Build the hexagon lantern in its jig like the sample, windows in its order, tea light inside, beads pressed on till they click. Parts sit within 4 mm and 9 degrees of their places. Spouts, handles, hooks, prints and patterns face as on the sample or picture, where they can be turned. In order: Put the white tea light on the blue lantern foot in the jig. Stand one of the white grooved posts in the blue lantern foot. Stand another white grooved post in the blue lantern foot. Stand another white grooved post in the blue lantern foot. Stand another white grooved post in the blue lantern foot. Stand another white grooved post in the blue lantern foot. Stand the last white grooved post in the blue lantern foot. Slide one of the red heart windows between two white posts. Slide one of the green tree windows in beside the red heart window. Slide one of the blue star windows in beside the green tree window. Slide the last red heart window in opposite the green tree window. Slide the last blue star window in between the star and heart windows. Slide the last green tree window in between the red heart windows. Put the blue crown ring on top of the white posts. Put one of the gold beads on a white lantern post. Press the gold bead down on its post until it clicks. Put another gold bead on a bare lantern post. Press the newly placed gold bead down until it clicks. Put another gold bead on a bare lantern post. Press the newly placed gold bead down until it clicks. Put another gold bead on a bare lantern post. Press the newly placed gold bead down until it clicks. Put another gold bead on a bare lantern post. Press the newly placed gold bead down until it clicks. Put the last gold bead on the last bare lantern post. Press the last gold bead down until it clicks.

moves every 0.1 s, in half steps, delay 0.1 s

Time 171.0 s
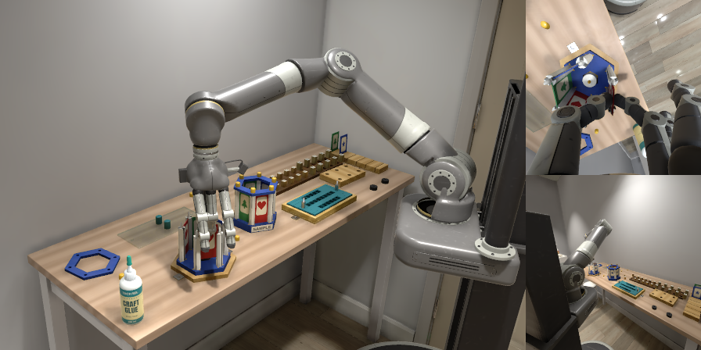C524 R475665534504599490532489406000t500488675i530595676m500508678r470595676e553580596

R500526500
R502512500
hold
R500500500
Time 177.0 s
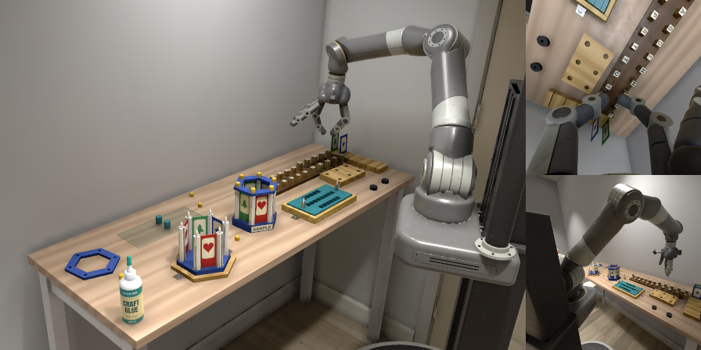C524 R568656707495600502404495527013t500480676i530624657m500517678r470625657e633566630

R551518589502534502500e504544538
R551520589502534502500
R551522589502534502500
R549524586502534504500
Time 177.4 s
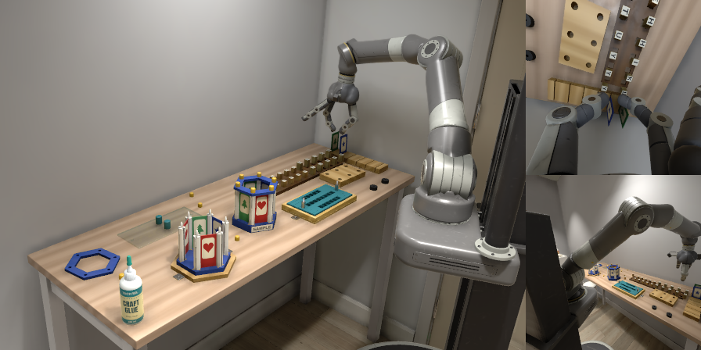C524 R580661727494600504414493551013t500480676i530624657m500517678r470625657e633576638

R544526578502530504500
R534526559502520502500
R520522536502508500500
R508512515
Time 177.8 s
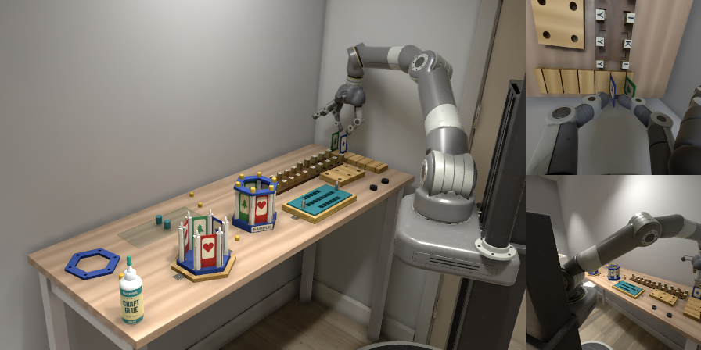C524 R588666742493600505425491566013t500480676i530624657m500517678r470625657e630587646

hold
hold
hold
hold
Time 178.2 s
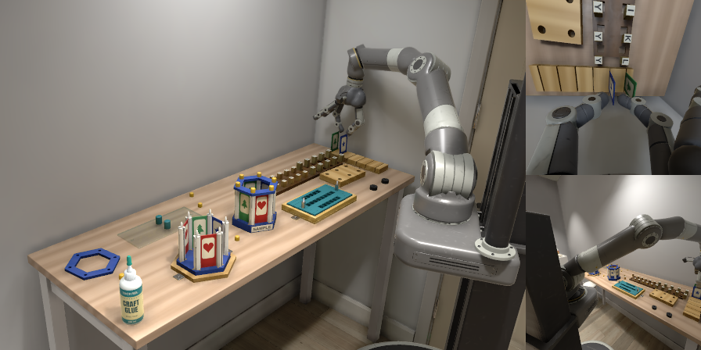C524 R589667743493600506425491566013t500480676i530624657m500517678r470625657e630589648

R500516500
R500532500
R500536502
R500526500e509512507
